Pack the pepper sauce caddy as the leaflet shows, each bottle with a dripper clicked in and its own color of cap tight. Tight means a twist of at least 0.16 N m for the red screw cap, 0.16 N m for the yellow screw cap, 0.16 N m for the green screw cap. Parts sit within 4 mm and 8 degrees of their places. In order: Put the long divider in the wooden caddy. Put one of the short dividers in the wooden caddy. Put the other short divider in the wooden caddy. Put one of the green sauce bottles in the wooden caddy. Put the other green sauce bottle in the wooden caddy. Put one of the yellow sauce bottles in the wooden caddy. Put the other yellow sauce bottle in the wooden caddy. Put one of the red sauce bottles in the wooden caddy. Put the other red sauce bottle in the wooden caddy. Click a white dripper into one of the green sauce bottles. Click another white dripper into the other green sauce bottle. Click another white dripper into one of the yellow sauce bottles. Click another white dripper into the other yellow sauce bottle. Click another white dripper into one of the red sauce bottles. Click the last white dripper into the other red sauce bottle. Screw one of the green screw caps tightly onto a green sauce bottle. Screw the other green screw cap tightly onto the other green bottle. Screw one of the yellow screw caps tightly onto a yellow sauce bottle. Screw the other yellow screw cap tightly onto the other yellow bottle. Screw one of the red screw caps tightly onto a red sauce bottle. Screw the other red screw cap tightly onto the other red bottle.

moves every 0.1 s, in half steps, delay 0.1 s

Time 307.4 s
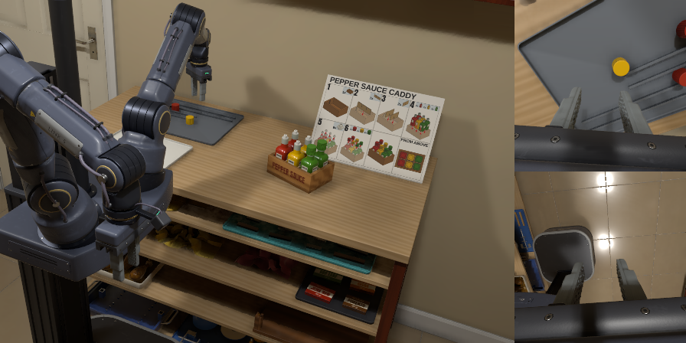C530 R449682459500600500462500408040e385591490 L456710741500600500436500577046e455616670

L453570512500474500500
L482562504
L501536498
L501512498
hold
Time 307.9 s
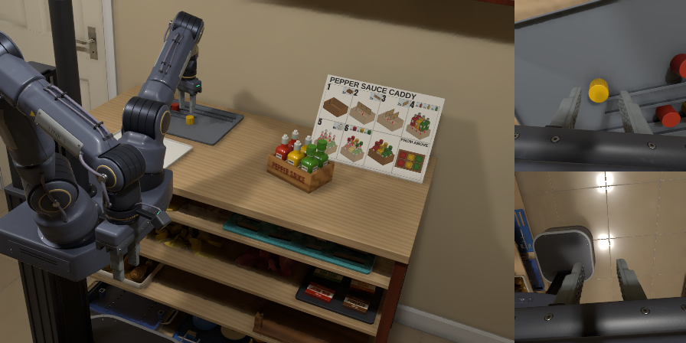C530 R449682459500600500462500408040e385591490 L448724744500600500424500565046e453625677

hold
L506512505
L511528513e498524517
L511542513
L505542507
